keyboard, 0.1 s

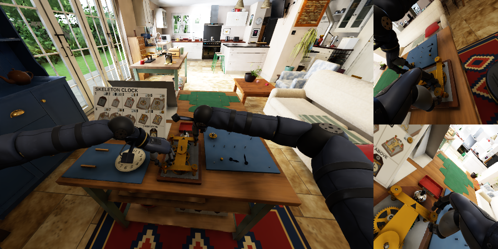R 47 428 470, -1 100 0, 4 0 100, 29, tips 15 25 124, 24 69 125, 6 69 125, -10 40 66, -21 39 59. L -93 428 310, 0 100 0, -96 0 -28, 16, tips 13 -31 124, 24 -62 125, 6 -61 125, -10 -41 57, -21 -40 52. Base. Camera 512, 0 60 80, 100 0 0

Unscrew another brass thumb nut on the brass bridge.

R> w1 e8 L> f1 q8 x15 little -1 -1 -1
